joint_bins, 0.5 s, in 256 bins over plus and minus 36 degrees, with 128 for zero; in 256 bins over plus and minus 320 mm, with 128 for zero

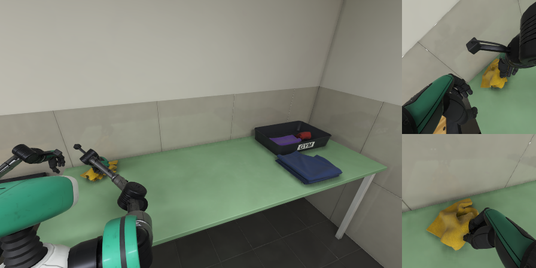R joints 90 4 -55 53 28 -76 92, 771 -11 83, 25 42 -87, 74 -66 -11, 0, tips 14 41 125, 22 54 127, 4 43 122, -12 47 121, -27 49 109. L joints 103 37 -68 87 57 -74 39, 691 123 190, 18 -2 -98, -97 15 -18, 31, tips 15 -24 124, 21 -70 126, 4 -70 125, -13 -70 121, -27 -72 109. Torso joints 142. Base. Camera -279 -287 774, 84 -30 -45, -34 -94 1

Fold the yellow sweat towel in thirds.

138 158 125 184 143 105 91 0 128 128 128 128 128 128 128 128 128 128 128 128 128 128 128 128 128 128 128 128 128 128 83 128 128 128 128 128 128 128 128 128 128 128 128 128 128 128 128 128 128 128
